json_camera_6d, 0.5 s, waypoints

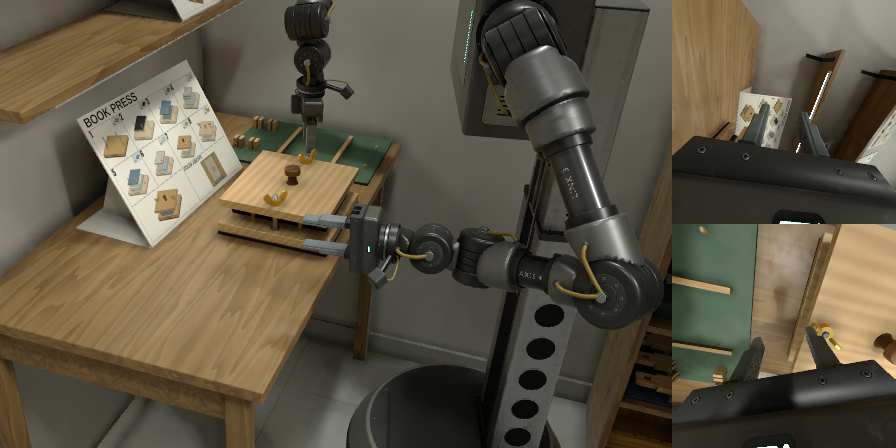R -65 -196 1736, -6 86 51, 13 52 -85, 58. L -43 14 1249, -97 -13 19, 1 -85 -52, 40. Base. Camera 854, 6 -86 -51
{"right": {"position": [-0.065, -0.196, 1.736], "rotation": [0.989, -0.017, 0.147, 0.135, 0.516, -0.846], "gripper": 0.058}, "left": {"position": [-0.043, 0.014, 1.249], "rotation": [-0.230, 0.507, -0.831, 0.006, -0.853, -0.522], "gripper": 0.040}, "base": [0.000, 0.000, 0.000]}

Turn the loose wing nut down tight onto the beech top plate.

{"right": {"position": [-0.062, -0.173, 1.699], "rotation": [0.960, -0.090, 0.264, 0.272, 0.511, -0.815], "gripper": 0.058}, "left": {"position": [-0.043, 0.014, 1.249], "rotation": [-0.230, 0.507, -0.831, 0.006, -0.853, -0.522], "gripper": 0.040}, "base": [0.000, 0.000, -0.001]}
